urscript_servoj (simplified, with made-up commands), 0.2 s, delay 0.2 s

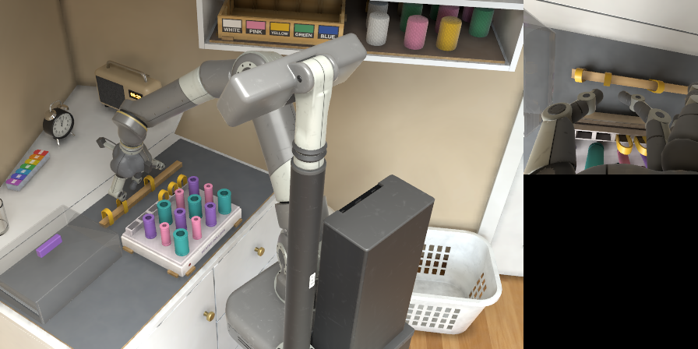R joints 24 36 42 99 -49 48 90, 695 80 899, 26 4 -97, 35 -93 6, 25, tips 0 -26 175, 30 124 157, 0 23 178, -30 124 157. Torso joints 683. Base. Camera -505 680 1986, 57 -53 -62, -68 -74 1
servoj([0.4210, 0.6286, 0.7264, 1.7357, -0.8527, 0.8329, 1.5762])
rq_move(212)
set_thumb([0.000, -0.026, 0.175])
set_index([0.030, 0.124, 0.157])
set_middle([0.000, 0.023, 0.178])
set_ring([-0.030, 0.124, 0.157])
set_torso([0.683])
set_base([0.000, 0.000, 0.0000])

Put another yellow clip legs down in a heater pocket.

servoj([0.3451, 0.6362, 0.6582, 1.7366, -0.8832, 0.7663, 1.7788])
set_index([0.030, 0.124, 0.158])
